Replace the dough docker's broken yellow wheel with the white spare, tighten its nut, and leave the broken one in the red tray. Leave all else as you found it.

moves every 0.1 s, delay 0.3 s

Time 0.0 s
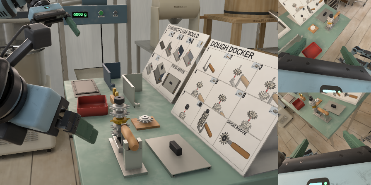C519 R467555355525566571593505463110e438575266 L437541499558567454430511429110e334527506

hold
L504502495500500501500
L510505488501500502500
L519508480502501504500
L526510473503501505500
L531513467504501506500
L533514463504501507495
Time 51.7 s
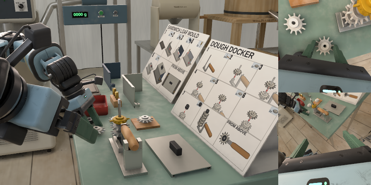C519 R467555355525566571593505463110e438575266 L466609462544589492482500402056e385551518

hold
hold
hold
L500495500
L500487500
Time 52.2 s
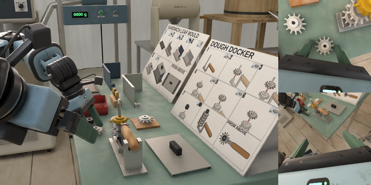C519 R467555355525566571593505463110e438575266 L466609462544589492482500402070e385551518

L501476499
L503465498500501500500
L509458494500503500500
L516457487500506500500
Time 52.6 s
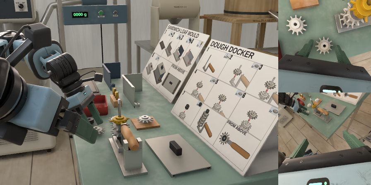C519 R467555355525566571593505463110e438575266 L467604462545589492482500402070e384550518

L523460481500509500500
L528463477500511500500
L530466476500511500500
L528470477500511500500
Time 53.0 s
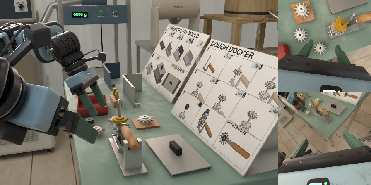C519 R467555355525566571593505463110e438575266 L471588458544589489475500403070e388544516

L522478481500511500500e523485485
L516489487500510500500
L509497493500507499500
L504499497500504499500
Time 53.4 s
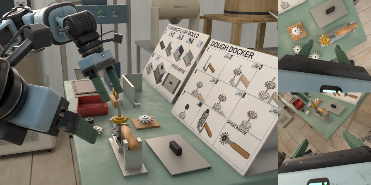C519 R468555355525566571593505463110e438575266 L483574448541589482459500409070e400530509

hold
hold
hold
L500507501
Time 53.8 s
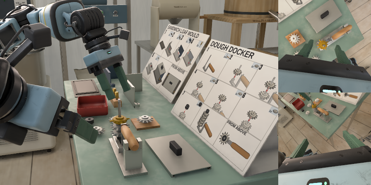C519 R467555355525566571593505463110e438575266 L487572445540589478451500413070e405528506

L500515501
L501523501
L502529501
L501532502
L501530501
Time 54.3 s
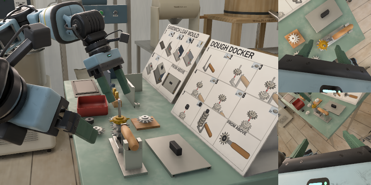C519 R467555355525566571593505463110e438575266 L487575445540589478451500413070e405529506

L500523501
L500516500
L500508500
hold
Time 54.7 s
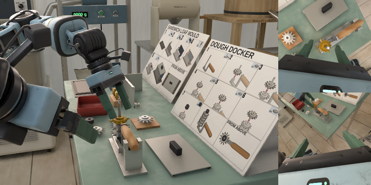C519 R467555355525566571593505463110e438575266 L487588446540589478451500413070e406533507

L500500500
L500500500500500500460
L500500500500500500460
L500500500500500500460
L500500500500500500460
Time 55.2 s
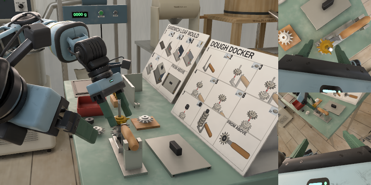C519 R467555355525566571593505463110e438575266 L487592446540589478451500413070e406534507

L500500500500500500490
L500500500500500500490
L500496500500500500490
L500489500e499501501
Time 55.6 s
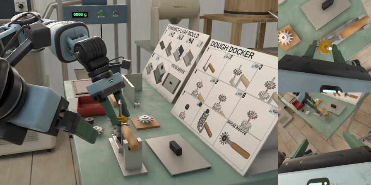C519 R467555355525566571593505463110e438575266 L487592446540589478451500413048e406534507

L500481500
L500475501
L500471500
L500470500
L500473500
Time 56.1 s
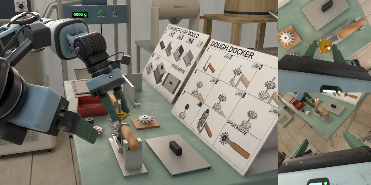C519 R468555355525566571593505463110e438575266 L487588446540589478451500413048e406534507

L500479500
L500488500
L500495500
hold
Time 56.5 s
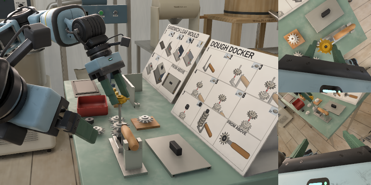C519 R467555355525566571593505463110e438575266 L487575446540589478451500413048e405529506

hold
L498497506500494500500
L495495513500489500500
L490499523500489500500
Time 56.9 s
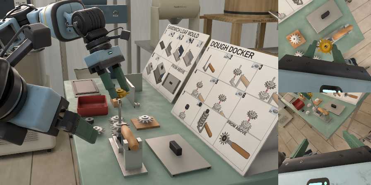C519 R467555355525566571593505463110e438575266 L487572446540589478451500413048e405528506

L485507533500491500500
L481511541500492500500e471526519
L479513544500491501500e468531519
L478513545500491500500
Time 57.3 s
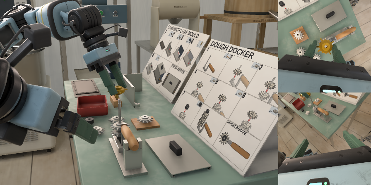C519 R467555354525566571593505463110e438575266 L485571451542589483462500407048e401529508

L478513545500492500500
L479512545500492501500
L479513545501491501500
L479513545501491500500
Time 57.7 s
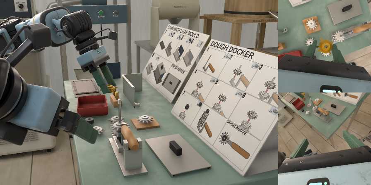C519 R467555355525566571593505463110e438575266 L476576470544589488474500403048e387542516

L478513545501492500500
L478513546500492500500
L479514544500491500500e475528497
L483520537501490501500
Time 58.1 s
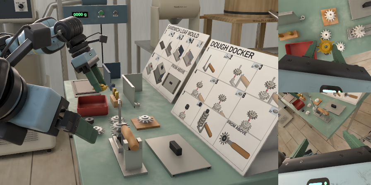C519 R468555355525566571593505463110e438575266 L466583492545589495488500401048e371561519

L487525528501489501500
L493523517500491500500
L497519507500493500500
L499511502
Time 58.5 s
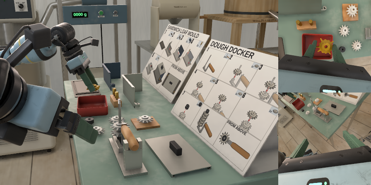C519 R467555355525566571593505463110e438575266 L459589508545589500500500400048e363570518

hold
hold
hold
L500506497
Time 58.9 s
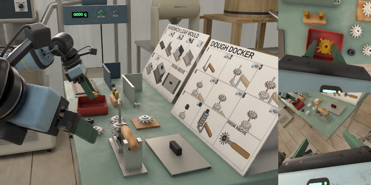C519 R468555355525566571593505463110e438575266 L457597513545589505510500401048e359574517

L499513495
L499519496
L500522498
L500519499
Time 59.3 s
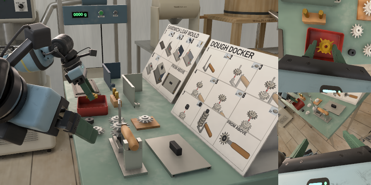C519 R467555355525566571593505463110e438575266 L457599512545589505510500401048e359574517

L500513500
L500507500
hold
hold
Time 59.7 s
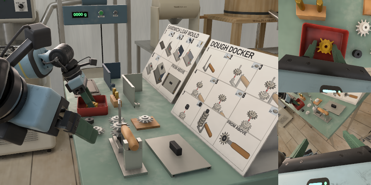C519 R468555355525566571593505463110e438575266 L457607511545589505510500401048e357576517

hold
L500500500500500500515
L500500500500500500511
hold
hold
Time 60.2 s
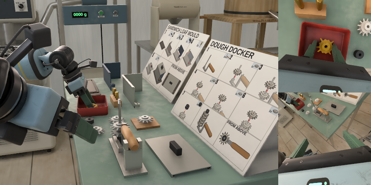C519 R467555355525566571593505463110e438575266 L456608511545589505510500401051e357577516

L500495500
L500487500
L502478498
L506470496
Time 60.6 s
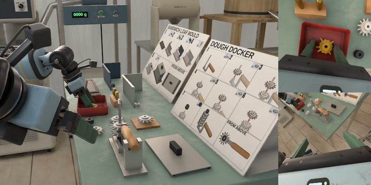C519 R467555355525566571593505463110e438575266 L456608511545589505510500401059e357577516

L517473490500500500503
L531486480500501500500
L541496474500502500504
L543500473500502500500
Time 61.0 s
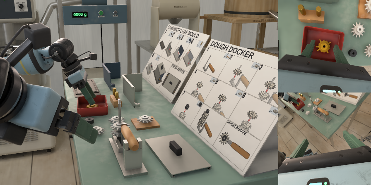C519 R467555355525566571593505463110e438575266 L458598510545589505510500401059e362571518

L543500473500502500500
L543500472500502500500
L543500472499502500504
L543501472499502499500
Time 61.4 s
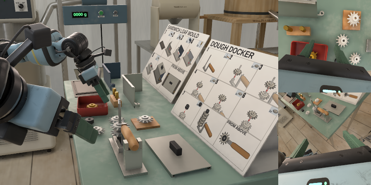C519 R468555355525566571593505463110e438575266 L473596501545589504508500400063e375558519

L542501474500502499500e544476481
L538501476500502500500e542485480
L530504480500502500500
L520508487500502499500
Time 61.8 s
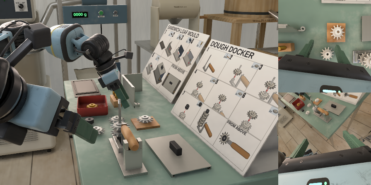C519 R468555355525566571593505463110e438575266 L492595488545589502505500400067e394540514

L511507494500502499500
hold
hold
L500500500
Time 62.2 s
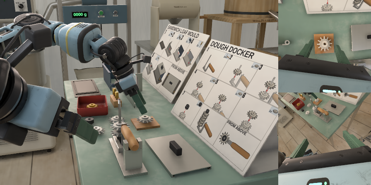C519 R468555355525566571593505463110e438575266 L505598479545589501502500400067e409535506

hold
L500505500
L499514500
L499521501
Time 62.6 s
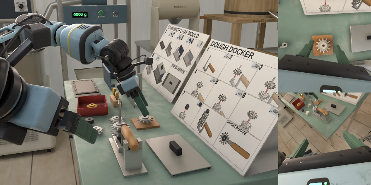C519 R467555355525566571593505463110e438575266 L506598479545589501501500400067e410535506

L500521501
L500515500
hold
L500501500
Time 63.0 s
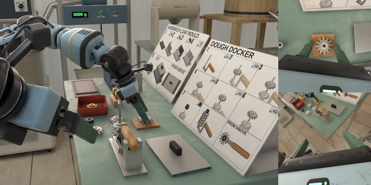C519 R467555355525566571593505463110e438575266 L506605480545589501501500400067e411537506

hold
L500500500500500500460
L500500500500500500460
L500500500500500500460
L500500500500499500490
